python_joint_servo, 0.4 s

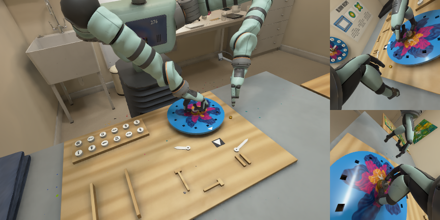R joints 120 31 -125 106 41 -17 91, 463 38 39, 0 -1 -100, 49 87 0, 16, tips 14 19 91, 14 59 92, 5 37 59. L joints 101 77 -109 120 69 -31 51, 490 192 69, 0 0 -100, -77 64 0, 48, tips 13 2 103, 12 -80 105, 5 -37 62. Torso joints 201. Base. Camera 914 -239 480, -74 25 -62, 40 91 -10
right.servo_j([2.099, 0.537, -2.186, 1.845, 0.719, -0.294, 1.585])
right.gripper.move(0.016)
right.move_thumb(0.014, 0.019, 0.091)
right.move_index(0.014, 0.059, 0.092)
right.move_middle(0.005, 0.037, 0.059)
left.servo_j([1.762, 1.342, -1.905, 2.088, 1.199, -0.541, 0.891])
left.gripper.move(0.048)
left.move_thumb(0.013, 0.002, 0.103)
left.move_index(0.012, -0.080, 0.105)
left.move_middle(0.005, -0.037, 0.062)
torso.move(0.201)
base.move(0.000, 0.000, 0.000)

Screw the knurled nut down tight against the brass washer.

right.servo_j([2.146, 0.393, -2.349, 1.471, 0.114, 0.732, 1.037])
right.move_middle(0.005, 0.037, 0.062)
left.servo_j([1.801, 1.351, -1.929, 2.101, 1.209, -0.539, 0.894])
left.move_thumb(0.013, 0.002, 0.104)
left.move_index(0.013, -0.080, 0.105)
left.move_middle(0.005, -0.036, 0.062)
torso.move(0.196)
